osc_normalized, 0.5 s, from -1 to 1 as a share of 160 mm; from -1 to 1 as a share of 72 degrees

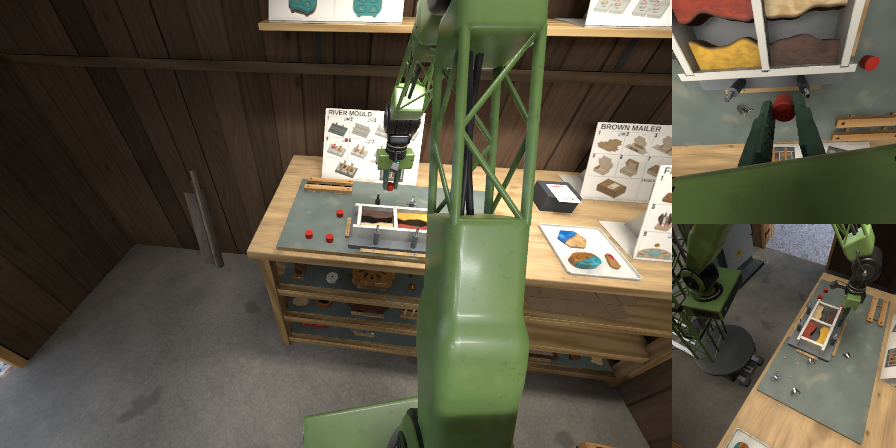R 770 -122 988, 1 1 -100, 8 100 1, 25. Base. Camera 22 182 1534, 73 -11 -67, -15 -99 0

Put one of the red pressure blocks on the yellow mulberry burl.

[-0.378, -0.388, -0.228, -0.006, 0.004, -0.148, 0.99, 0.000, 0.000, 0.000]
